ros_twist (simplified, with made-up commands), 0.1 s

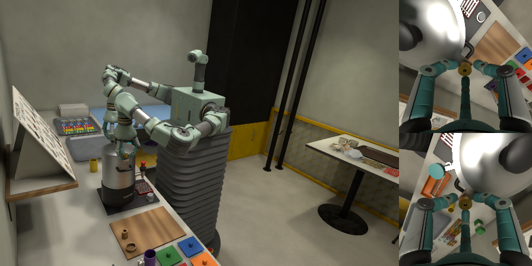R 468 -94 1061, 1 2 -100, 100 2 1, 34, tips 0 -25 146, 22 12 146, -22 13 146. L 492 108 1062, -3 -2 -100, -88 47 2, 34, tips 0 26 146, 22 -12 146, -21 -12 146. Base. Camera 909 1035 1573, -63 -69 -35, -77 63 12

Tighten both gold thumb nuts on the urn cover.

right_twist: {linear: {x: 0.000, y: 0.000, z: 0.000}, angular: {x: 0.00, y: 0.00, z: 0.00}}
right_gripper: {position: 0.035}
right_thumb: {thumb_x: 0.000, thumb_y: 0.000, thumb_z: 0.000}
right_index: {index_x: 0.000, index_y: 0.000, index_z: 0.000}
right_middle: {middle_x: 0.000, middle_y: 0.000, middle_z: 0.000}
left_twist: {linear: {x: 0.000, y: 0.000, z: 0.000}, angular: {x: 0.00, y: 0.00, z: 0.00}}
left_gripper: {position: 0.034}
left_thumb: {thumb_x: 0.000, thumb_y: 0.000, thumb_z: 0.000}
left_index: {index_x: 0.000, index_y: 0.000, index_z: 0.000}
left_middle: {middle_x: 0.000, middle_y: 0.000, middle_z: 0.000}
cmd_vel: {linear: {x: 0.000, y: 0.000}, angular: {z: 0.00}}
